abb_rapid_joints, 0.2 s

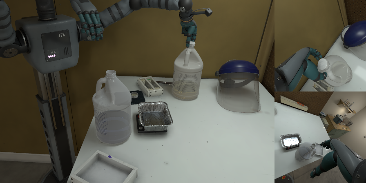R joints 143 11 -84 100 -73 96 -89, 319 57 421, 0 0 -100, 100 0 0, 96, tips 15 -12 123, 21 106 124, 4 106 125, -13 107 122, -28 104 102. L joints -35 126 21 59 88 -94 97, 392 580 300, 0 -1 -100, 38 -93 1, 54, tips 15 -12 124, 23 -81 125, 6 -81 125, -10 -40 62, -22 -40 56. Torso joints 786. Camera 1076 -379 643, -66 58 -48, 66 75 1
T_ROB_R: MoveAbsJ [143.3,10.6,-84.0,100.3,-72.6,95.6,-88.6], vmax, fine, tool0;
T_ROB_R: g_MoveTo 96.0;
T_ROB_R: Set_thumb [14.9,-12.0,123.1];
T_ROB_R: Set_index [21.1,105.6,124.2];
T_ROB_R: Set_middle [3.9,106.3,125.3];
T_ROB_R: Set_ring [-12.6,106.7,121.6];
T_ROB_R: Set_little [-28.2,104.3,102.2];
T_ROB_L: MoveAbsJ [-34.8,125.9,20.5,59.5,88.1,-94.2,97.5], vmax, fine, tool0;
T_ROB_L: g_MoveTo 54.4;
T_ROB_L: Set_thumb [15.2,-11.8,124.4];
T_ROB_L: Set_index [23.3,-81.2,125.5];
T_ROB_L: Set_middle [6.2,-81.1,125.2];
T_ROB_L: Set_ring [-9.5,-40.2,62.0];
T_ROB_L: Set_little [-21.9,-39.6,55.8];
Set_torso [786.3];

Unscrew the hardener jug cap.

T_ROB_R: MoveAbsJ [143.4,10.5,-84.0,100.3,-72.6,95.6,-88.5], vmax, fine, tool0;
T_ROB_L: MoveAbsJ [-29.5,122.7,19.2,65.2,84.7,-91.5,92.7], vmax, fine, tool0;
T_ROB_L: g_MoveTo 54.1;
T_ROB_L: Set_thumb [15.2,-11.5,124.4];
T_ROB_L: Set_index [23.3,-81.4,125.5];
T_ROB_L: Set_middle [6.2,-80.7,125.4];
T_ROB_L: Set_ring [-9.5,-40.2,63.1];
T_ROB_L: Set_little [-21.3,-39.5,57.5];
